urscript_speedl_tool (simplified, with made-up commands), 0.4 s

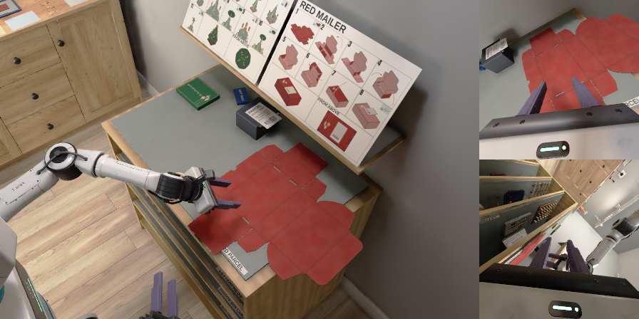R -207 1102 470, -12 17 98, -60 -80 7, 40. L -32 1089 743, 58 71 39, 40 16 -90, 67. Base. Camera 1190, 0 78 63, 100 1 0

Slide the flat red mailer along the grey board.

right: speedl(in_tool([-0.012, -0.052, 0.039, 0.08, -0.19, 0.38]), a=5)
right: rq_move(175)
left: speedl(in_tool([-0.005, 0.016, 0.024, 0.09, -0.12, -0.35]), a=5)
left: rq_move(122)
set_base([0.000, 0.000, 0.000])
